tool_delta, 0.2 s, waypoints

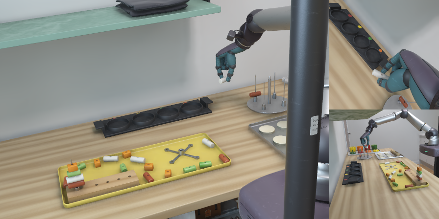R 170 517 1376, -9 99 -8, -67 0 74, 3, tips 15 34 125, 15 62 125, 6 43 69, -10 40 61, -21 40 55. Base. Camera 1498, -4 41 91, 100 9 0

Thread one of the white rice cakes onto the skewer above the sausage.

R427497481496499527497t500504499i500497499m500500500r500500501l500500500 B500500500
